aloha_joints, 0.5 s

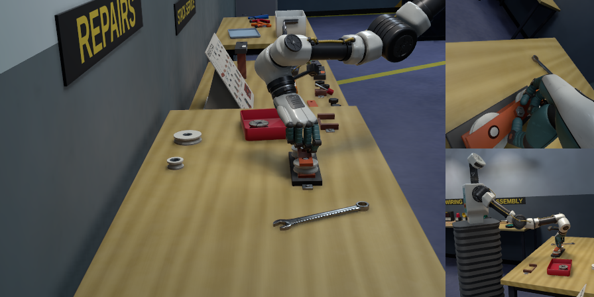R joints 41 24 54 55 -95 -85, 529 -344 46, 0 1 -100, 26 97 0, 13, tips 18 28 106, 18 67 107, 6 44 75, -10 40 66, -21 39 60. Torso joints 441. Base. Camera 1541 541 534, -62 -71 -33, -75 66 -4
[0.711, 0.417, 0.938, 0.965, -1.652, -1.485, 0.13, 0.018, 0.028, 0.106, 0.018, 0.067, 0.107, 0.006, 0.044, 0.075, -0.010, 0.040, 0.066, -0.021, 0.039, 0.060, 0.441, 0.000, 0.000, 0.000]

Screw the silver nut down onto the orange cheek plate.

[0.668, 0.426, 1.005, 0.977, -1.624, -1.417, 0.05, 0.018, 0.031, 0.106, 0.018, 0.058, 0.108, 0.006, 0.044, 0.075, -0.010, 0.040, 0.066, -0.021, 0.039, 0.060, 0.441, 0.000, 0.000, 0.000]
